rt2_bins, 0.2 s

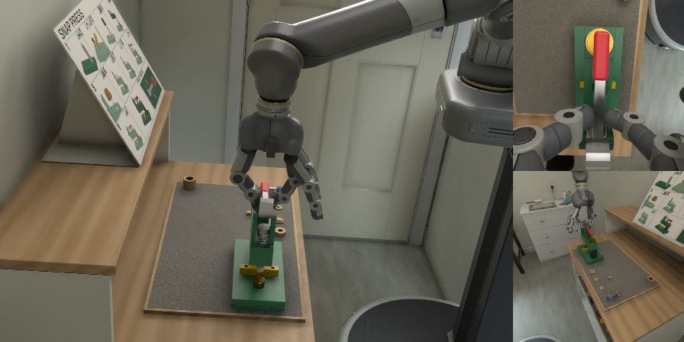R 500 450 965, 0 -6 -100, -99 -15 1, 6, tips 0 -16 176, 30 95 177, 0 14 177, -30 94 176. Camera 389 1464 1546, 11 -88 -46, -98 -17 7

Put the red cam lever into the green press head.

0 128 129 123 119 130 128 255 128 128 128 128 128 128 128 128 128 128 128 128
